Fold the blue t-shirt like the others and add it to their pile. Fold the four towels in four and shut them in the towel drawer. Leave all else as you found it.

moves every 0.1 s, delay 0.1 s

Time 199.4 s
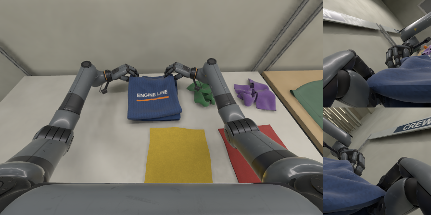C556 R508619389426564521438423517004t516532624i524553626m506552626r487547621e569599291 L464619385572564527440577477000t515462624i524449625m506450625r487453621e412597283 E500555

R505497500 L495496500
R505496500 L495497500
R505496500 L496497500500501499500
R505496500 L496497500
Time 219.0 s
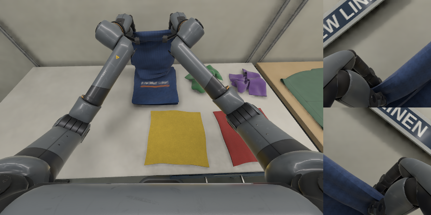C556 R513568414489577563486436576004t516532624i524554626m506552626r487547621e569585302 L463568411506577563492563423003t517466624i524447626m506447626r487452622e425592294 E500555

R499476511498499499500e497477513 L499475512
R499477510e497476513 L499475512498499500500
R500475510498500500500 L499475512
R500476510498500500500 L499475511498500500500
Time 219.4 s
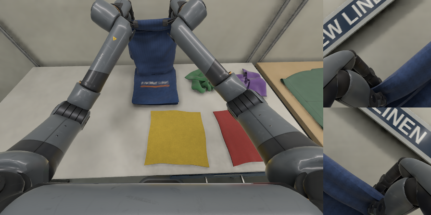C556 R512558419489579560485439578004t516532624i524554626m506552626r487547621e566575307 L463558417505579560492561421003t517466624i524447626m506447626r487452622e427582301 E500555

R499476510498500500500 L499476511
R499476509498500499500 L499476510498500501500
R499477508498500499500 L499477509
R500481506 L499480507499500500500
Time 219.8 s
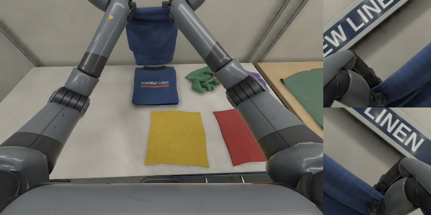C556 R512547424490581557485442580004t516532624i524554626m506552626r487547621e562565311 L463548422505581558491558419003t517466624i524447626m506447626r487452622e430572307 E500555

R500485505499500500500 L499485505
R500490503 L500489503499499500500
R500495501 L500495501
hold
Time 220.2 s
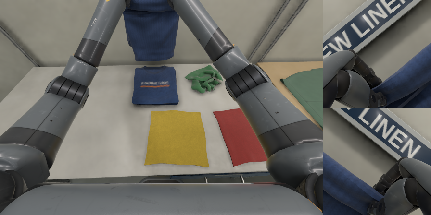C556 R512542426490582556485443581004t516532624i524554626m506552626r487547621e561561312 L463542424505582557492557418003t517466624i524447626m506447626r487452622e431568309 E500555

hold
hold
hold
hold
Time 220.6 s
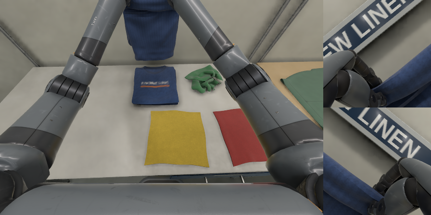C556 R512542426490582556485443581004t516532624i524554626m506552626r487547621e560561312 L463542424505582557492557418003t517466624i524447626m506447626r487452622e431568308 E500555

hold
hold
hold
hold
